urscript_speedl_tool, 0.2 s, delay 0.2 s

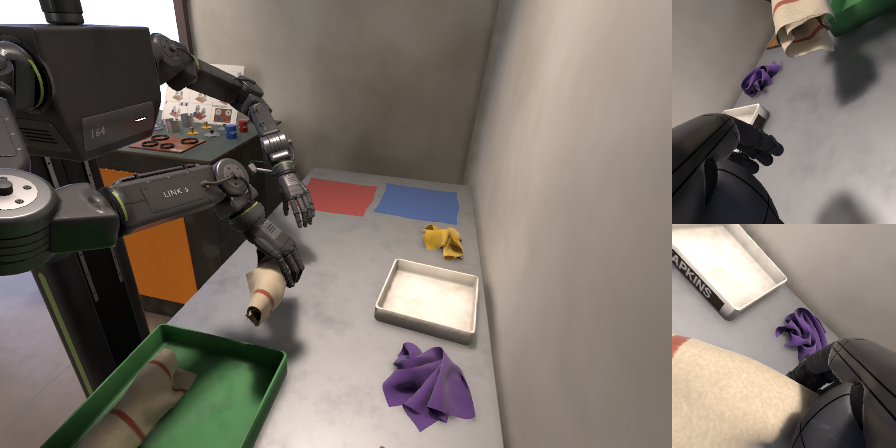R -98 429 589, -4 100 0, 97 4 -26, 44, tips 13 9 104, 17 65 105, 4 67 105, -11 69 103, -23 78 91. L -101 467 892, 10 99 -8, -50 11 86, 81, tips 13 11 103, 18 -89 104, 4 -90 105, -11 -90 102, -24 -88 86. Base. Camera 1383, 1 48 88, 100 -3 0

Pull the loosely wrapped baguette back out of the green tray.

speedl(in_tool([0.066, -0.049, 0.053, 0.14, 0.01, 0.01]), a=5) # right
rq_move(161) # right
set_thumb([0.000, 0.000, 0.000]) # right
set_index([0.000, -0.006, -0.002]) # right
set_middle([0.000, 0.000, 0.000]) # right
set_ring([0.000, 0.000, 0.000]) # right
set_little([0.000, 0.000, 0.000]) # right
speedl(in_tool([0.006, 0.058, -0.017, 0.18, -0.07, -0.56]), a=5) # left
rq_move(0) # left
set_thumb([0.000, 0.000, 0.000]) # left
set_index([0.000, 0.000, 0.000]) # left
set_middle([0.000, 0.000, 0.000]) # left
set_ring([0.000, 0.000, 0.000]) # left
set_little([0.000, 0.000, 0.000]) # left
set_base([0.000, 0.000, 0.00])
